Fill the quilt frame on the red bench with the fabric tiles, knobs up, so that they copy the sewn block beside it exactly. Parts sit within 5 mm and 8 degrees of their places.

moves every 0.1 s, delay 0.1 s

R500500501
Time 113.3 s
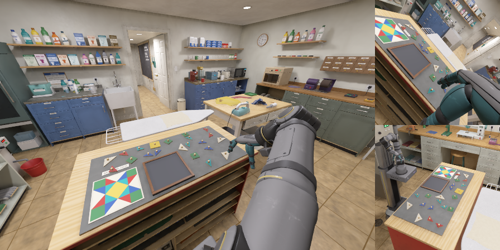C528 R551583338500600500448500585081t513490603i518589604m503590605e519557259 E468529

R500503501
R500509501e500509500
R499516501e500516500
R499519501e500521501
R499514501e500517501
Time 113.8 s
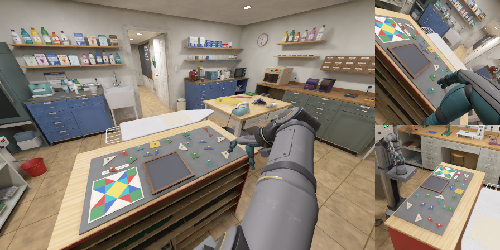C529 R548588333500600500447500585081t513490603i518589604m503590605e516561254 E468529

R500508501
hold
hold
hold
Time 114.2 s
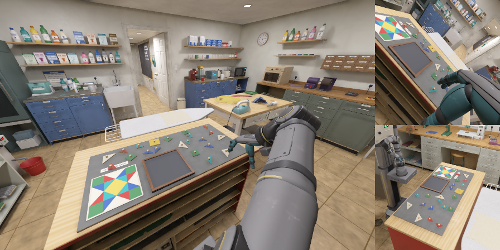C528 R549579339500600500447500585081t513490603i518589604m503590605e517553260 E468529

hold
B502495500
B506486499
B510476498
B514466497
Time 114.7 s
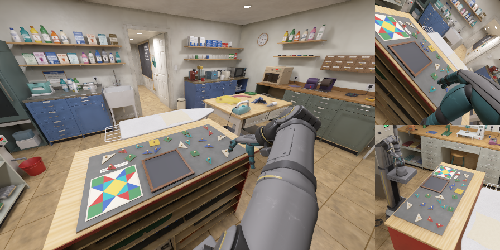C529 R553577339500600500448500585081t513490603i518589604m503590605e522551261 E468529

B517458497
B521450496
B523444496
B525439495
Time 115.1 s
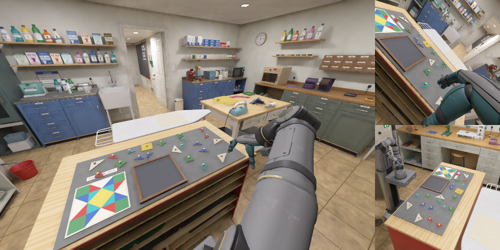C528 R549583345500600500447500585081t513490603i518589604m503590605e518556267 E468529

B526435495
B528433494
R500500502 B528432495
B528432495
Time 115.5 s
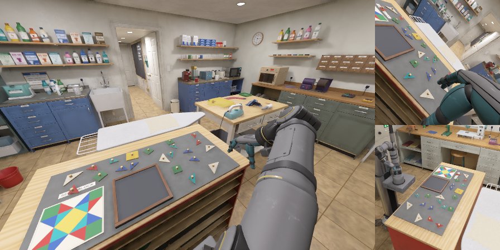C528 R551582342500600500447500585081t513490603i518589604m503590605e520555263 E468529

B527434495
B526438495
B523443496
B521449496
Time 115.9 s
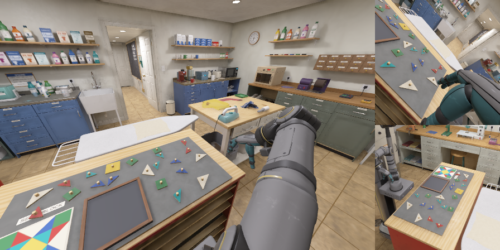C528 R549581341500600500448500585081t513490603i518589604m503590605e517554262 E468529

B518457496
B515466497
B510475498
B506484499
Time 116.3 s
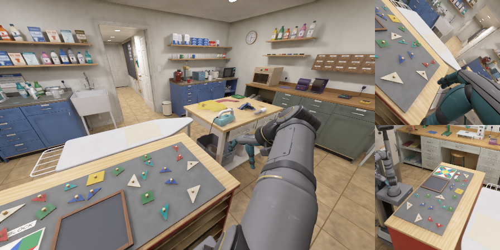C529 R549584342500600500447500585081t513490603i518589604m503590605e517558263 E468529

hold
hold
hold
hold
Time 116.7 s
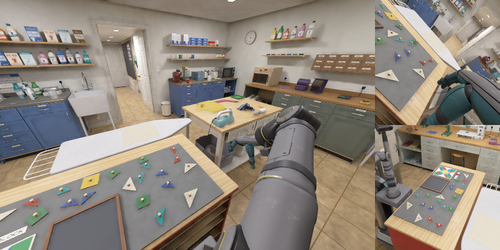C528 R547579338500600500448500585081t513490603i518589604m503590605e515553259 E468529

hold
E502503
E514521
E534551
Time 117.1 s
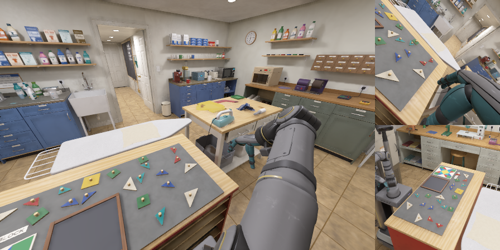C528 R547579339500600500448500585081t513490603i518589604m503590605e516553260 E468529

E554580
E563594
E557585
E538557
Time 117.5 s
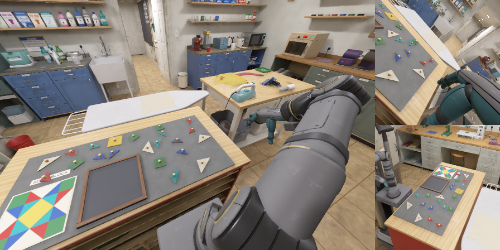C541 R562578332500600500459500591081t513490603i518589604m503590605e521552258 E478543

hold
hold
hold
hold
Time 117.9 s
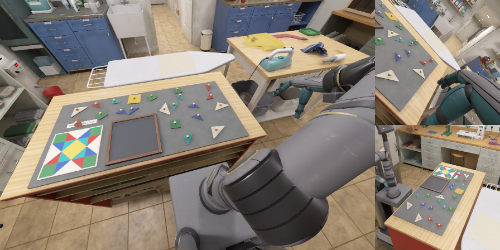C554 R579572326500600500473500596081t513490603i518589604m503590605e527546259 E486554

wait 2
R498503506500501500500t500503501i500497501m500497500
R496508511500502500500t500509501i500491501m500491500
R491515520500503500500t500512501i500489501m500488500
R488522529500505500500t500512500i500488500m500488500
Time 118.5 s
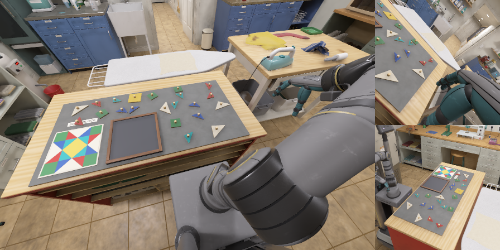C554 R579574327500600500475500597075t513495605i518582606m503584605e527546259 E486554

R483528538501506500500t500511500i500490500m500488500
R481534545501508500500t500511500i500489500m500488500
R479538548501508500500t500513500i500489500m500488500
R478540550501509500500t500512500i500489500m500488500
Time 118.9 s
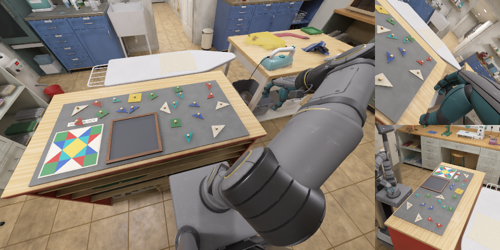C554 R574582339500600500481500598047t513509605i518569606m503569605e527546259 E486554

R478541550501509500500t500510500i500489500m500489500
R477542551501509500500t500503500i500494500m500495500
R477543551501509500500t500503500i500496500m500497500
R477544551501509500500t500501499i500497499
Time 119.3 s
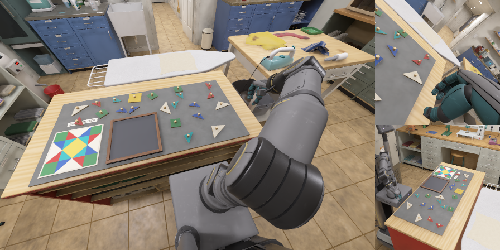C554 R567595354500600501491499600026t513519605i518557606m503558605e528545263 E486554

R478545551501509500500t500502499
R478546551501509500500t500501500i500499500
R477546551501509500500t500501500m500499500
R478546551501509500500t500501500
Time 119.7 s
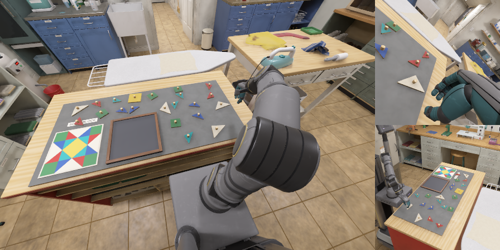C554 R560609369500600501501499600022t513521604i518555605m504557605e532544272 E486554

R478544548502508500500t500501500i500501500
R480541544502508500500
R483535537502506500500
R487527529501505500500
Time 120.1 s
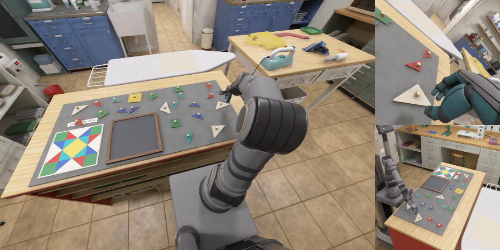C554 R553623383500600502510498600021t513522604i518556605m504556605e536546285 E486554

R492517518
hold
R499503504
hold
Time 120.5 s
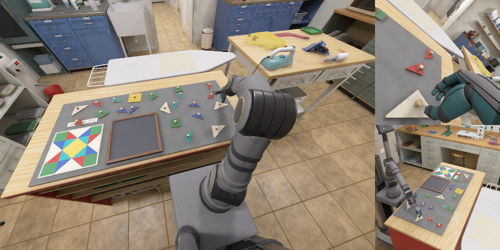C554 R550628389500600502513498599021t513522604i518556605m504556605e537548292 E486554

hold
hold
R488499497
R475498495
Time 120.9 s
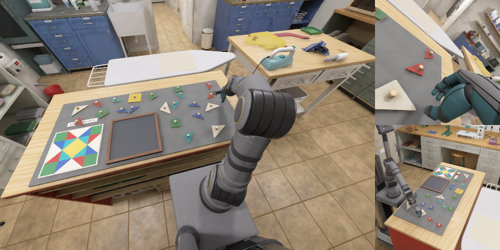C554 R550628389500600502513498599021t513522604i518556605m504556605e537548293 E486554

R460499492
R455500491
R465501492
R479500496
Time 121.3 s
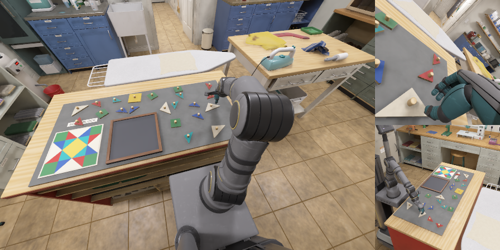C554 R539628387500600502513498599021t513522604i518556605m504556605e534547290 E486554

R492500498
hold
hold
hold
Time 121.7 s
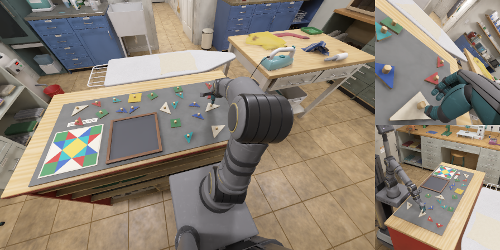C554 R536628386500600502513498599021t513522604i518556605m504556605e533546289 E486554

R498506500
R497513500
R497518500
R498519500t500502500i500498500m500498500
R499516500m500499500
